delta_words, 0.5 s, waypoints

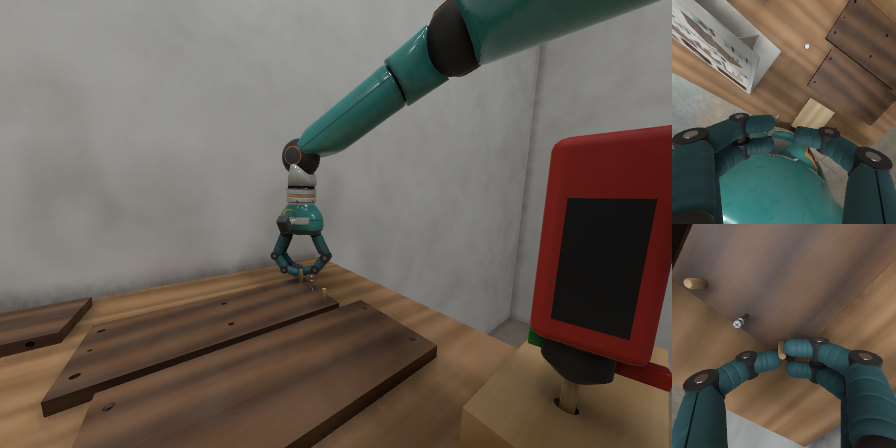R -72 169 446, -2 100 1, -98 -2 22, 3, tips 0 -11 129, 12 8 130, -12 9 130. L -189 -151 -7, -1 100 1, 46 0 89, 17, tips 0 18 130, 12 -16 130, -12 -16 130. Base. Camera 198, 0 14 99, 100 0 0

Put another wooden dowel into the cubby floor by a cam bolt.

R down 5 open 1t500499500i500501500m500501500 L open 1t500500500i500500500m500500500 B500500500
